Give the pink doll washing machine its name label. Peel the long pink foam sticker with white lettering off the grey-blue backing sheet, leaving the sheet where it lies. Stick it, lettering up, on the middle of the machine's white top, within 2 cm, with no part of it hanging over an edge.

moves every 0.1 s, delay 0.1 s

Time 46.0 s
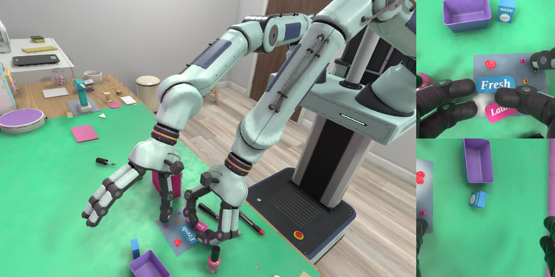C533 R466605337470581450430445454152t500409677i515590678m485590678e537523440 L502618338459585467438500578022t500523659i515478660m485479660e580492391

hold
Rt500499500
L499501500499500500500
L499501503496504498500
Rt500499499 L498500507493508496500
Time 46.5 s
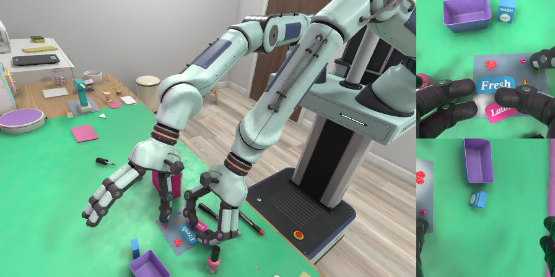C533 R466605337470581450430445454152t500409677i515590678m485590678e537523440 L502618338459585466438501579022t500523659i515478660m485479660e580492392

L498499509492510494500
L498499507492511494500
L496500506492511494500
L496502504492511494500
L495503503493511494500e498503503
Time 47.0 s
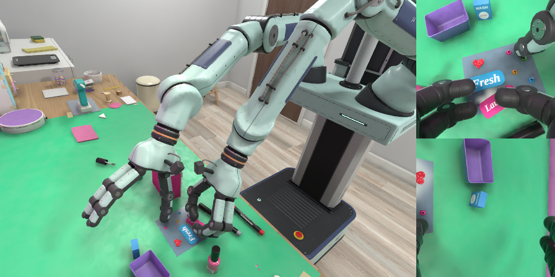C533 R466605337470581450430445454152t500409677i515590678m485590678e537523440 L501618342461584463455518588022t500523659i515478660m485479660e577492400

L495504501494510494500e499504498
Rt500500501 L496506500496507496500e498506499
L498509500e497507501
Rt500501501 Le498504501
L501503498
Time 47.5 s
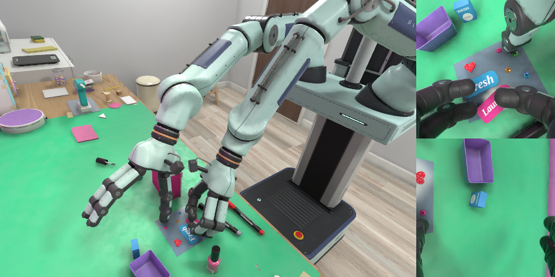C533 R466605337470581450430445454152t500410678i515590678m485590678e537523440 L500620343462584461468527591021t500522658i515478660m485479660e576495400

Rt500500499 L503499497t500501501
Rt500499499 L505496496t500501501
L505497495
L506500494
L504505496
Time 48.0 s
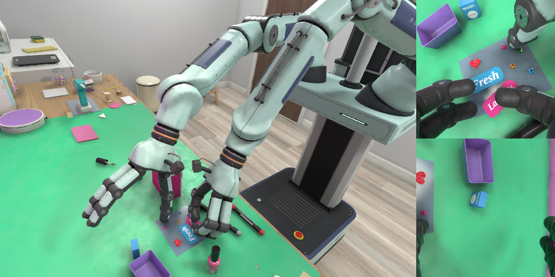C533 R466605337470581450430445454152t500409677i515590678m485590678e537523440 L502619341462584461468527591022t500523659i515478660m485479660e576493400

L501507498
hold
L500502499500499500500
L501499499502493502500t500501500
L501496499504488504500
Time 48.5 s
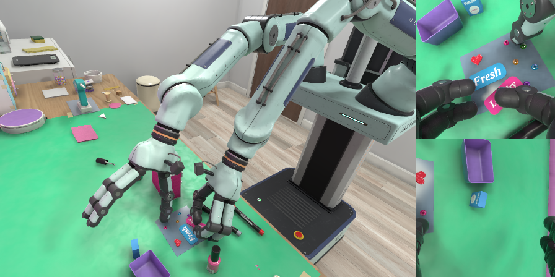C533 R466605337470581450430445454152t500409677i515590678m485590678e537523440 L503620341462584461466527590022t500523659i515478660m485479660e576494401

L500495500504485505500
Rt500500501 L499497500504484504500
L499500500505484504500
L499500500505485505500
L500501500505485505500e499502502
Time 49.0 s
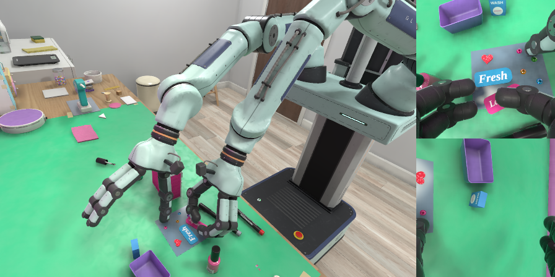C533 R466605337470581450430445454152t500410678i515590678m485590678e537523440 L504618341466584458441516579023t500523658i515478660m485479660e575493404

Rt500500499 L500500500505485505500
Rt500499499 L499501499505484504500
Rt500498499 L499501500504485504500
Rt500498499 L499504501504487504500e496506511
L498505501503489504500
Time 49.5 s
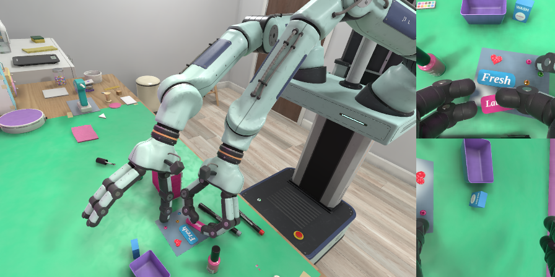C533 R466605337470581450430445454152t500409677i515590678m485590678e537523440 L504618341470585456420504560023t500523658i515478660m485479660e575494406

Rt500498499 L498507500502494502500
Rt500498499 L499507500
Rt500497499 L499505499
L498502499500500500500
Lm500500501
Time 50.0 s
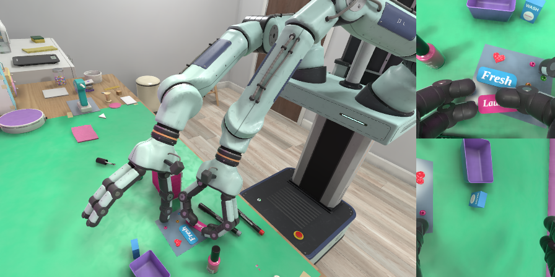C533 R466605337470581450430445454152t500409677i515590678m485590678e537523440 L504620341471585455416500554023t500523658i515478660m485479659e573497408

hold
L500501500
Lm500499501
Rt500497498
L497502500
L494502502500499500500m500499501
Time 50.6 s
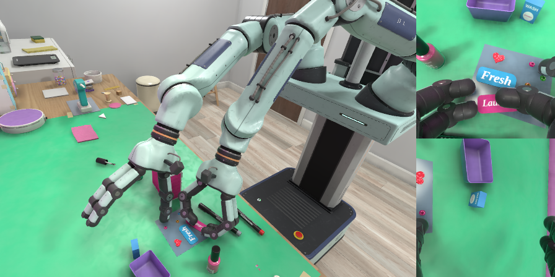C533 R466605337469581450430445454152t500409677i515590678m485590678e537523440 L504620341471585455416500554022t500523658i515478660m485479660e573497408

L494502502
Rt500498500
Rt500499500
Lm500502500
hold
Rt500499500 Lm500503500
L497502500
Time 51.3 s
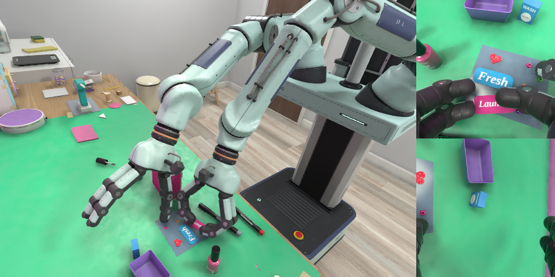C533 R466605337470581450430445454152t500409677i515590678m485590678e537523440 L502620342472585455415500553024t500523658i515478660m485477660e573498409

L497501500
L497500500m500504500
hold
L498499500m500505499
hold
Lm500505498
Rt500498499 L498499499m500505497
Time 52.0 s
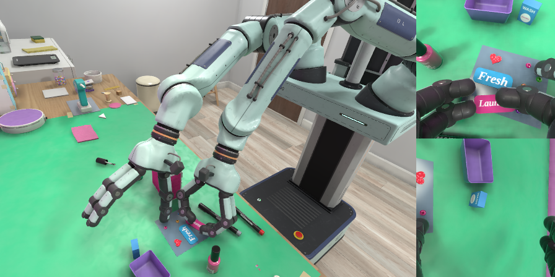C533 R466605337470581450430445454152t500409677i515590678m485590678e537523440 L503619342472585455415500553024t500523658i515478660m485477662e573497409

hold
L498499499m500506497
L498499500
L498499500
hold
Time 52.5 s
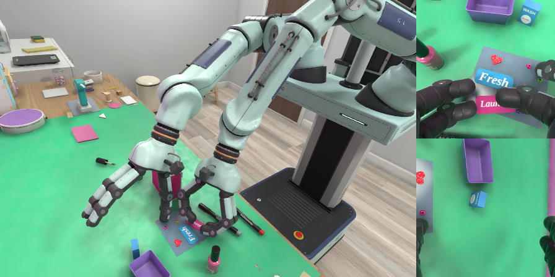C533 R466605337470581450430445454152t500409677i515590678m485590678e537523440 L503619342472585455415500553023t500523658i515478660m485478660e573497409

hold
hold
L498500500
L498499500
L498499500
L498499500m500504498
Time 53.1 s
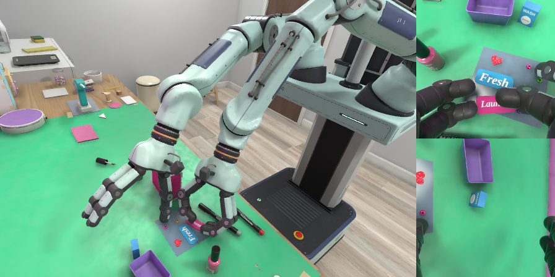C533 R466605337470581450430445454152t500409677i515590678m485590678e537523440 L503618342472585455415500553022t500523658i515478660m485479660e573496409

hold
L498500501
L497500501m500502499
L497499500m500499500
L498499500m500498501
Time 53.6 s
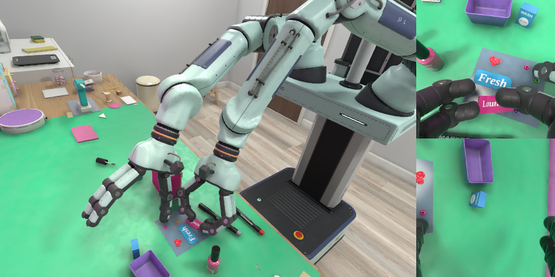C533 R466605337470581450430445454152t500409677i515590678m485590678e537523440 L502617342472585455415500553021t500523658i515478660m485482658e573496409

L498500500m500497502
Rt500499499
Lm500498501
hold
Rt500499500
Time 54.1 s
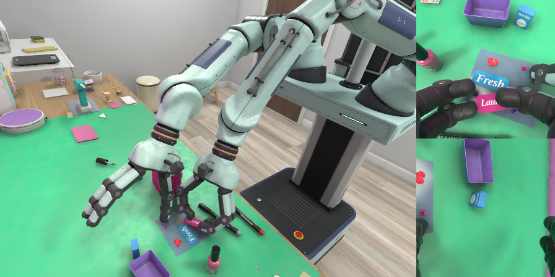C533 R466605337470581450430445454152t500409676i515590678m485590678e537523440 L502617342472585455415500553022t500523658i515478660m485479660e573496409

R497514498
R497507498t500500501 L500502499
R496493498 L500503499
R495476500 L501504499
R493458503 L501504499
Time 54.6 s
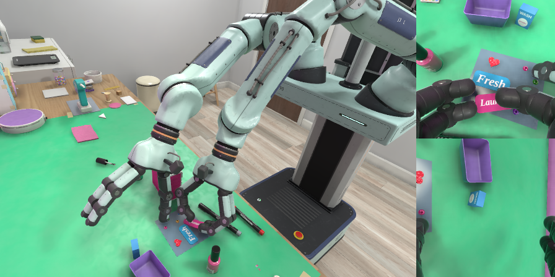C533 R465603337469580449431444454152t500409677i515590678m485590678e537521440 L502618342472585455415500553023t500523658i515478660m485478660e573496409

R490452510t500499500 L502504500
R486457518t500499499 L501505500
R481466527 L501504499
R477475535 L503502498
R475484540 L504499498t500502500i500498500m500498500
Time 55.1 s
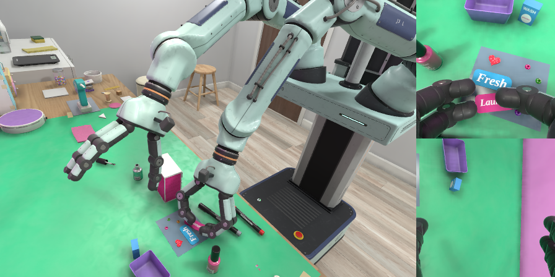C533 R457582346466579448432441455152t500408677i515590678m485590678e535502447 L503620341472585455415500553023t500523658i515478660m485478660e573497409

R475490542 L503495498
R475493543 L501493499501500499500t500503501i500497500m500496500
R475495543 L499492501503500498500t500504501i500496500m500495500
R474497543 L498493501505500496500t500502500i500497500
R474498544 L497495501506500494500t500504500i500495500m500494500
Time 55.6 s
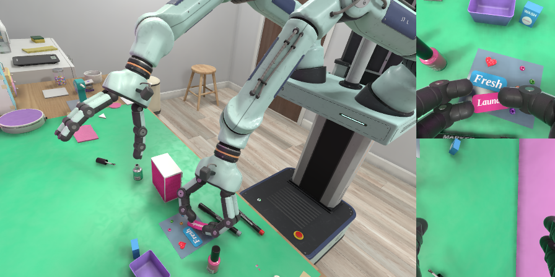C533 R443577368466579448432441455152t500408676i515590678m485590678e525491462 L503617341473586457415500553031t500527659i515475660m485474660e574494406

R475498543 L496497502507500494500t500502500i500498500m500497500
R475498542 L496498503508500494500t500505500i500496500m500495499
R477498538 L496499502508500493500t500502499i500498499m500498499
R482499532 L496500502508499493500t500505500i500495500m500495500
R487499522 L496500503508499494500t500502500i500498500m500499500
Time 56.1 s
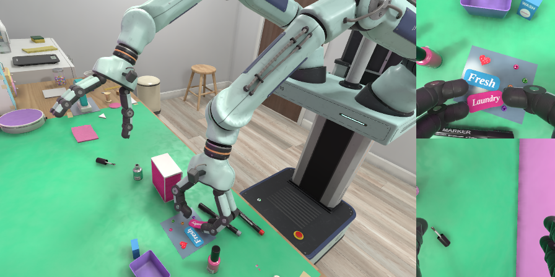C533 R431576387467579448432442455152t500408676i515590678m485590678e516490478 L502616342482593468415502553040t500531658i515470660m485468660e577496394

R494500510 L496500503508500494500t500505501i500495501m500497501
R499500502 L496502502507500494500t500502500i500498500m500499500
L497504501506500495500t500504503i500496503m500497504
L498504502504500497500
L499502501i500498502m500498503
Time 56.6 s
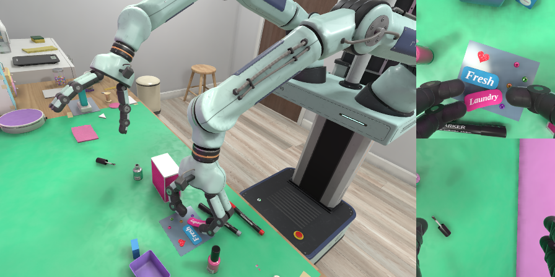C533 R427576393467579448432442455152t500408676i515590678m485590678e514490481 L500617344493598481415504553051t500537660i515464662m485464662e577506388

hold
hold
Lm500501500
Lm500501499
hold
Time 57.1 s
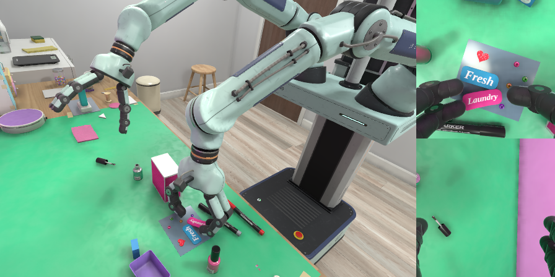C533 R427576393467579448432442455152t500408676i515590678m485590678e514490481 L500617344494598482415504553053t500538662i515463663m485463664e577508388

hold
L501499501
hold
hold
hold
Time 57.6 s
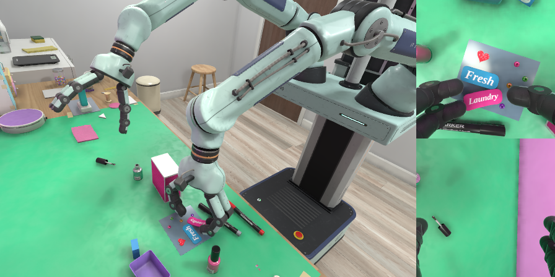C533 R427576393467579448432442455152t500408676i515590678m485590678e514490481 L500617344493598482415504553052t500538662i515463663m485464663e577507388

L501502499500501500500t500498497i500502497m500502497
L502504498500503500500t500498500i500501500m500501500
L503506499500505499500t500495499i500503499m500503499
L502506500500505499500t500492498i500506499m500506499
L502506501500505500500i500506498m500506498
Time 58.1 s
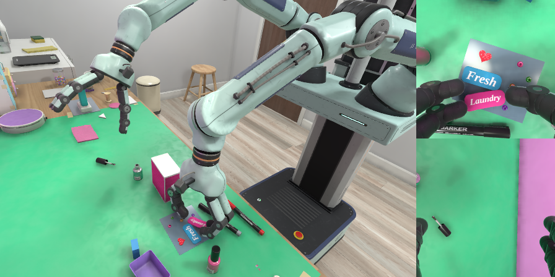C533 R427576393467579448432442455152t500408676i515590678m485590678e514490481 L501619344493598482418505557046t500534660i515466662m485466662e577508387

L501506501500505500500
L501505501t500505500i500497499m500497499
L501504500499502499500t500507501i500495500m500494500
L501503500m500494500
Li500498500m500497500
